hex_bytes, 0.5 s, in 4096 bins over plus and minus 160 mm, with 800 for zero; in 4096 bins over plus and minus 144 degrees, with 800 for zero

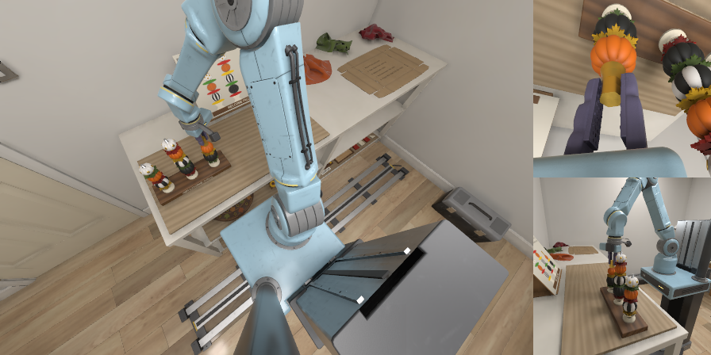R -234 511 414, -1 100 0, -37 0 -93, 17. Camera 702, 0 89 46, 100 0 0

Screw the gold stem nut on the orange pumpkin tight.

7A57CD802801800B64DD3
